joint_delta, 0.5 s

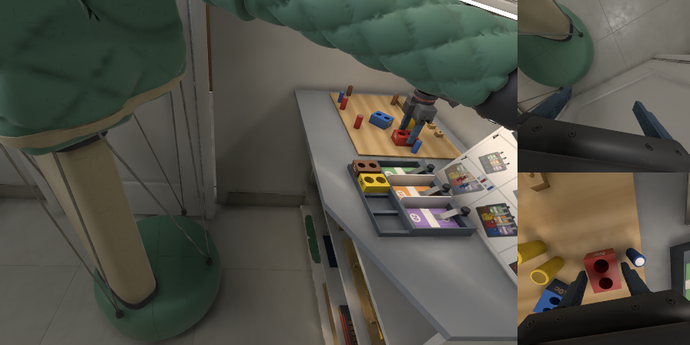R joints 45 76 -65 99 77 -74 74, 654 -614 823, 0 0 -100, -78 -62 0, 61. L joints -66 -12 23 138 17 -73 -25, 14 352 656, 0 0 -100, 0 100 0, 110. Torso joints 736. Base. Camera -295 -707 1306, 61 44 -65, 63 -77 7

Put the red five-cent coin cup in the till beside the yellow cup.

R500499501498502498498478 B500500500
